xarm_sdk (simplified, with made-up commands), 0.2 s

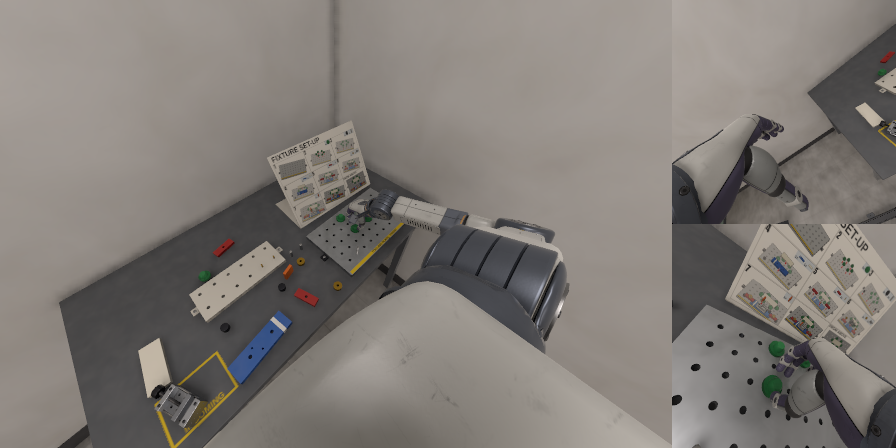R 448 -504 55, 4 0 -100, 97 -24 4, 30, tips 15 24 124, 24 69 126, 6 69 125, -10 41 65, -22 40 58. L 332 511 484, 0 0 -100, -100 0 0, 96, tips 15 12 123, 21 -106 124, 4 -106 125, -13 -107 122, -28 -104 102. Base. Head -45 50. Camera 105 -54 721, 45 -45 -77, -71 -71 0
right.set_servo_cartesian([447.7, -503.9, 54.7, 177.7, -0.4, 75.9])
right.set_gripper_position(262)
right.move_thumb(14.8, 24.2, 124.3)
right.move_index(24.3, 68.9, 125.7)
right.move_middle(6.0, 68.6, 125.5)
right.move_ring(-9.9, 40.8, 64.6)
right.move_little(-21.8, 39.6, 58.1)
left.set_servo_cartesian([331.9, 510.7, 484.2, 180.0, 0.1, -90.0])
left.set_gripper_position(850)
left.move_thumb(15.0, 12.0, 123.1)
left.move_index(21.1, -105.7, 124.2)
left.move_middle(4.0, -106.2, 125.3)
left.move_ring(-12.6, -106.9, 121.5)
left.move_little(-28.2, -104.4, 102.2)
base.move(0.0, 0.0, 0.0)
head.move(-44.9, 50.1)

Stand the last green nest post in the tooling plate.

right.set_servo_cartesian([454.6, -488.2, 88.7, 178.1, -0.7, 77.4])
right.set_gripper_position(310)
right.move_thumb(14.8, 20.2, 124.3)
right.move_index(23.3, 72.9, 125.7)
right.move_middle(6.0, 73.6, 125.5)
right.move_ring(-9.9, 39.9, 65.1)
right.move_little(-21.6, 39.6, 58.2)
left.set_servo_cartesian([331.8, 510.8, 484.2, 180.0, 0.1, -90.0])
base.move(-0.1, 0.0, 0.0)
head.move(-44.8, 50.1)
